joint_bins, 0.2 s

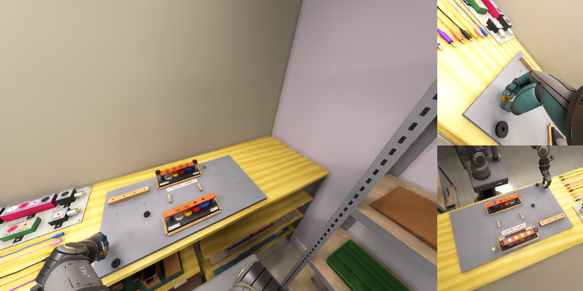R joints 75 -41 121 96 6 38 55, 376 388 49, 0 0 -100, 100 2 0, 11, tips 13 27 104, 20 49 105, 5 51 105. Torso joints 508. Base. Camera 20 123 625, 76 -35 -55, -42 -91 0

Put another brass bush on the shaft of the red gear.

118 151 116 151 112 121 126 0 128 128 128 128 128 128 128 128 128 128 128 128 128
